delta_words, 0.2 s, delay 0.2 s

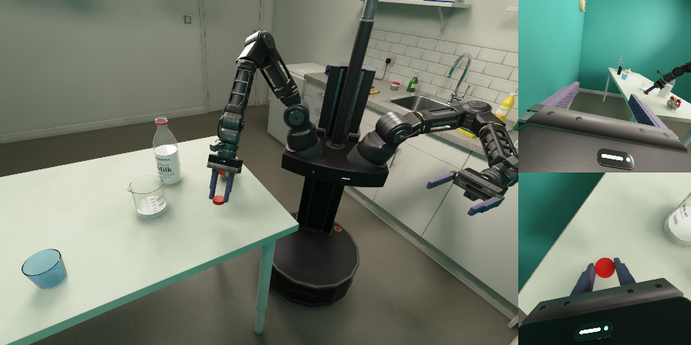R -105 600 709, -14 87 -48, -96 0 28, 42. L 556 433 559, -91 7 -41, -41 2 91, 110. Camera 1516, 3 57 82, 100 -6 0

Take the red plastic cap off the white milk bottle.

R right 32 down 7 near 8 ccw 11 close 4 L right 0
